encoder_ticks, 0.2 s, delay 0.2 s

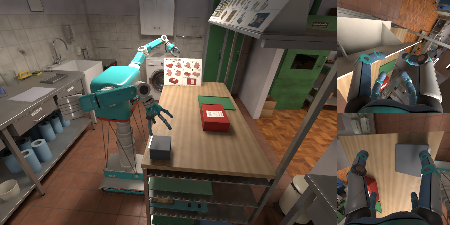R joints 96 115 -75 127 101 -73 -100, 388 -435 195, 43 1 -90, -64 71 -30, 126, tips 0 -73 123, 73 0 123, 0 72 123, -73 0 123. L joints 81 109 -67 47 -47 77 17, 416 747 307, 74 -13 -66, 42 86 31, 53, tips 0 32 123, 33 0 123, 0 -35 123, -32 0 123. Torso joints 375. Base. Camera 472 -1117 688, -6 85 -52, 100 9 3
3136,3355,1190,3491,3196,1216,911,126,0,-73,123,73,0,123,0,72,123,-73,0,123,2966,3289,1285,2579,1511,2929,2244,53,0,32,123,33,0,123,0,-35,123,-32,0,123,375,0,0,2048

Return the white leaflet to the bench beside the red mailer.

3136,3353,1190,3490,3195,1215,912,126,0,-73,123,73,0,124,0,72,123,-73,0,122,2951,3272,1277,2580,1523,2902,2242,50,0,32,123,32,0,123,0,-32,123,-31,0,123,375,0,0,2048
